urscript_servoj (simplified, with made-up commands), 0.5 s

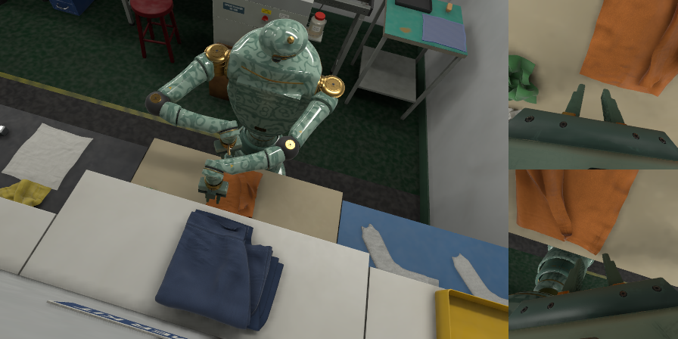R joints 94 34 -96 128 111 -103 93, 365 -103 81, 1 0 -100, 55 -83 1, 34. L joints 89 -15 -82 45 97 -102 -82, 584 -96 83, 18 1 -98, -11 99 -1, 31. Torso joints 273. Base. Camera 974 73 1198, -46 -3 -89, -26 96 10
right: servoj([1.6392, 0.5876, -1.6842, 2.2275, 1.9441, -1.8003, 1.6299])
right: rq_move(176)
left: servoj([1.5532, -0.2552, -1.4389, 0.7906, 1.6988, -1.7840, -1.4370])
left: rq_move(182)
set_torso([0.273])
set_base([0.000, 0.000, 0.0000])

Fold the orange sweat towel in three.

right: servoj([1.6142, 0.5880, -1.6826, 2.2202, 1.9239, -1.8007, 1.5568])
right: rq_move(183)
left: servoj([1.5093, -0.1870, -1.4332, 0.9321, 1.5839, -1.6645, -1.7733])
set_base([0.000, 0.000, -0.0004])
